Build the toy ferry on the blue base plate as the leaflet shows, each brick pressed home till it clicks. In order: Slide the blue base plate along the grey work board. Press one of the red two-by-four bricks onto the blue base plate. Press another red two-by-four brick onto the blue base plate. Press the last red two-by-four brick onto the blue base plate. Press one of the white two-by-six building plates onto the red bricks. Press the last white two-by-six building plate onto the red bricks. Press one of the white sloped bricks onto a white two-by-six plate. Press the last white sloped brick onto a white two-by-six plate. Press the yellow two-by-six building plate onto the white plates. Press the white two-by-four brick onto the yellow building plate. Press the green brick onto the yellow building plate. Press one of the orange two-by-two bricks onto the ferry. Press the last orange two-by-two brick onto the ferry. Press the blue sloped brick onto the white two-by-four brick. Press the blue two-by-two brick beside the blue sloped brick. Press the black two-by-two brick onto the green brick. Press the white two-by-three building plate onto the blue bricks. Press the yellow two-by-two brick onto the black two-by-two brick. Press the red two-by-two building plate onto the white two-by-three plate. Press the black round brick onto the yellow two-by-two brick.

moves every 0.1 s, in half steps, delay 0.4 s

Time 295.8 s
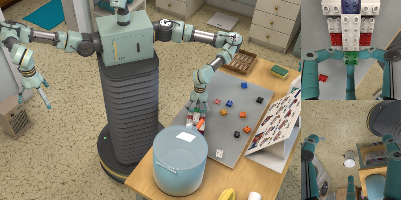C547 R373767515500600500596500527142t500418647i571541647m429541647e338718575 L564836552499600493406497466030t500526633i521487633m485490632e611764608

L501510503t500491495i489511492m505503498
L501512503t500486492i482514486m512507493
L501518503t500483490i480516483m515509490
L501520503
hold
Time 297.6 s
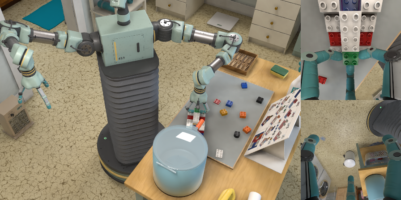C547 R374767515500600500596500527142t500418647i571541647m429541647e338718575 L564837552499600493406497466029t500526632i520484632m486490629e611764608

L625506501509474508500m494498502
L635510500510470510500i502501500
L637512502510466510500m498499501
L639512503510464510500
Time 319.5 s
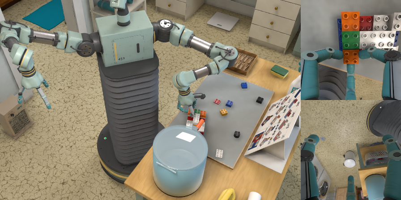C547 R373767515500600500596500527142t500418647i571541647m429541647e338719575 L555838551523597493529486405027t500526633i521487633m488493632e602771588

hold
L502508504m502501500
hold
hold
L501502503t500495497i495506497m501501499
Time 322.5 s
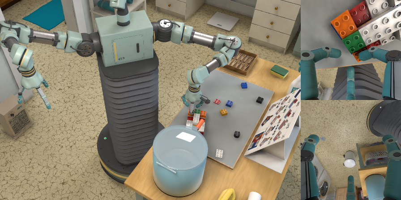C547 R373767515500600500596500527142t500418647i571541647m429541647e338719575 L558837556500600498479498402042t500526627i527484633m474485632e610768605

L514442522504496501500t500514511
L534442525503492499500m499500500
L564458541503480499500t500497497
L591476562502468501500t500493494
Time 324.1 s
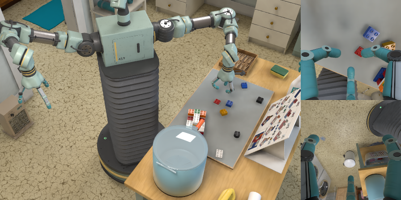C547 R374767515500600500596500527142t500418647i571541647m429541647e339719575 L611831591499600500559500419048t500532632i527484633m472484633e608756660

L601520569501462498500
L578518556501474498500
L550514537501484498500
hold
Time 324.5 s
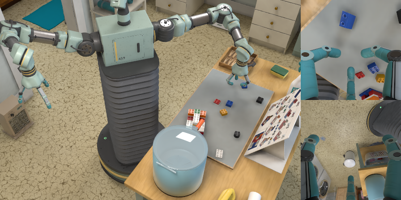C547 R374767515500600500596500527142t500418647i571541647m429541647e338718575 L630834603499600500581500441048t500532632i527484633m472484633e606756666

hold
hold
L499496502
hold
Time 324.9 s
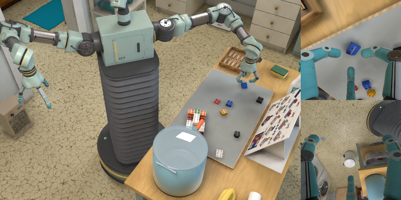C547 R374767515500600500596500527142t500418647i571541647m429541647e338718575 L643837612499600500589501455048t500532632i527484633m472484633e605756667

L499500502
L499512502
L498528503
L498540503
L498542503
L499534502
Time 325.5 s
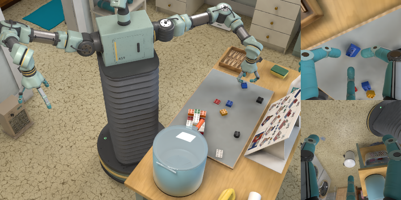C547 R374767515500600500596500527142t500418647i571541647m429541647e338718575 L643837612500600500589500455048t500532632i527484633m472484633e605756667

L499522502
L499510502
hold
hold
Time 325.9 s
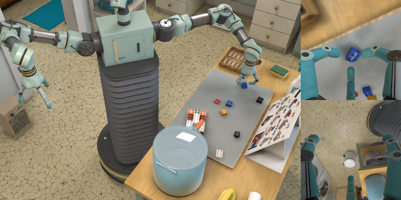C547 R374767515500600500596500527142t500418647i571541647m429541647e338718575 L643844612500600500589500455048t500532632i528484633m472484633e606757665

hold
hold
hold
hold
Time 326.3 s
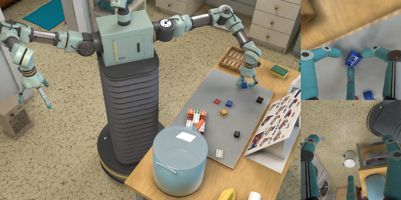C547 R374767515500600500596500527142t500418647i571541647m429541647e338718575 L643846613500600500589500455048t500532632i528484633m472484633e606757664

hold
L497496501t500496500i496502499m505502500
hold
Lm504502500
L499498502t500497500i496503500m504503500
Lt500494500i496502500m504503500
Li496502500m504503500
Lt500501500i496502500m500501500
Li496502500m500501499
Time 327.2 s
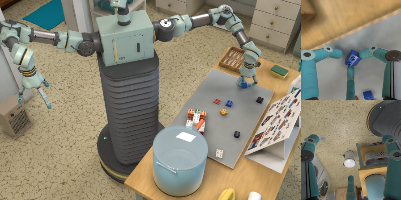C547 R374767515500600500596500527142t500418647i571541647m429541647e338718575 L643846612500600500589500455040t500528632i524486632m476486633e606757664

Li496502500
Li496503500
Li496503500
Li496503500
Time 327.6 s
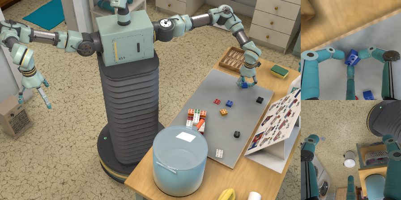C547 R374767515500600500596500527142t500418647i571541647m429541647e338718575 L643846612500600500589500455034t500526633i520489632m478487633e606757664

Li496502500
Li496502500
Li496502500
Li495502500
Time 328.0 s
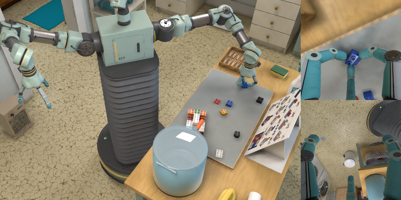C547 R374767515500600500596500527142t500418647i571541647m429541647e338718575 L643846612500600500589500455031t500527632i516491633m478487632e606757664

Lt500496499i498501498m502501499
Lt500494498i496502496m505503497
Lt500493498i495503495m507504497
hold
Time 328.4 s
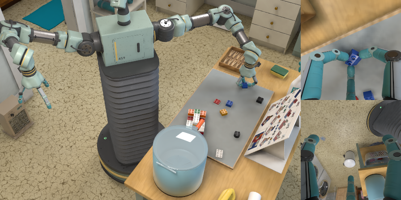C547 R374767515500600500596500527142t500418647i571541647m429541647e338718575 L643846612500600500589500455028t500527632i511494633m478488632e606757664

Li496503497
hold
Lm507505496
L488492492500502500500t500493497i495503497m508506495
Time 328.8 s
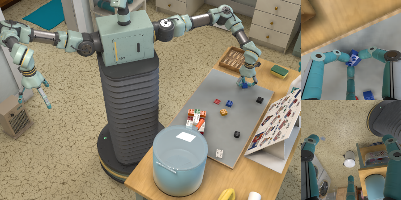C547 R374767515500600500596500527142t500418647i571541647m429541647e338718575 L643846612500600500589500455026t500526632i510494632m478487632e606757664

L473480476t500493496i494503496m509506494
L448466452500504500500t500492496e503502499
L422458427497506501500t500495497i497502498m507505496e505504489
L402458409497508501500e509506477
L392460399497508501500
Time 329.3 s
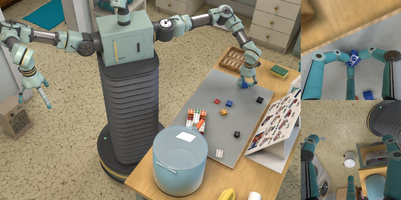C547 R374767515500600500596500527142t500418647i571541647m429541647e338718575 L643846612500600500589500455025t500526633i510494631m478487632e606757665

L390464398497510501500
L390466398497510501500
L390468398497512501500
L389470397497512501500
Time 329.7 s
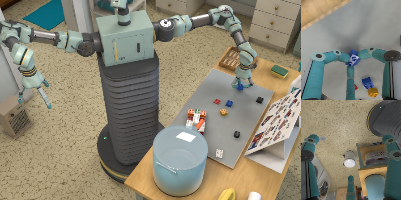C547 R374767515500600500596500527142t500418647i571541647m429541647e338718575 L629840599500600499587499451025t500526633i510494631m479487632e607758662

L389472397497512501500i497501499m506506496
L389474397497512501500e520504385
L390476396496512502500
L390476396496512502500
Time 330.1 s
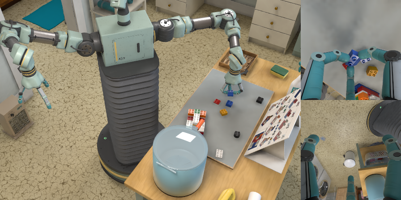C547 R374767515500600500596500527142t500418647i571541647m429541647e338718575 L613835584500600498585499447025t500526633i510494631m479487632e610758653

L389478397496512502500
L389480397497510501500
L392484399497510501500
L397490403497508501500e469500360
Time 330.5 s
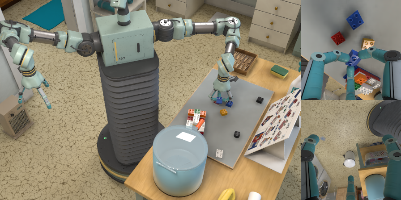C547 R374767515500600500596500527142t500418647i571541647m429541647e338718575 L594831566500600496581498441025t500526633i510494632m479487632e613760635

L411498417
L431508438499504502500
L456510462
hold
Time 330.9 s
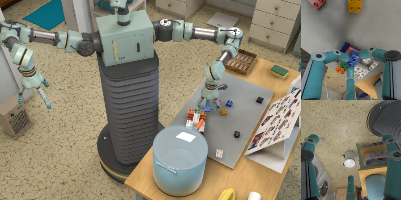C547 R374767515500600500596500527142t500418647i571541647m429541647e338718575 L576828548499600495577497436025t500526633i510494632m479487632e612760612

hold
hold
Lt500494496m506507495
hold
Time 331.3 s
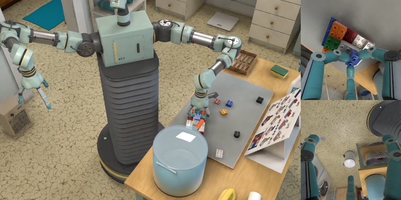C547 R373767515500600500596500527142t500418647i571541647m429541647e338719575 L562829535499600495575498434025t500526633i510494632m479487632e606761593

hold
hold
L502498501
L503498502
